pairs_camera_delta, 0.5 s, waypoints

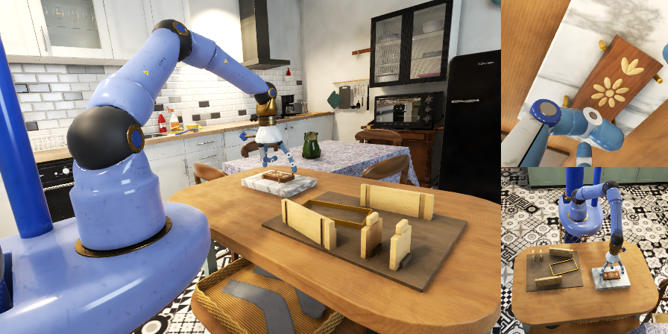R 70 6 919, 9 97 24, 74 -22 63, 107, tips 0 24 108, 70 40 147, -70 40 147. Base. Camera 299, -8 -97 -23

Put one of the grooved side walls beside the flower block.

position x=+6 y=-10 z=-55 rotation rx=+0.2 ry=+1.5 rz=+0.0 grip=-17 thumb thumb_x=+0 thumb_y=-50 thumb_z=+39 index index_x=-14 index_y=-8 index_z=-1 middle middle_x=+14 middle_y=-8 middle_z=-1 | base forward=+0 left=+0 turn_left=+0.0
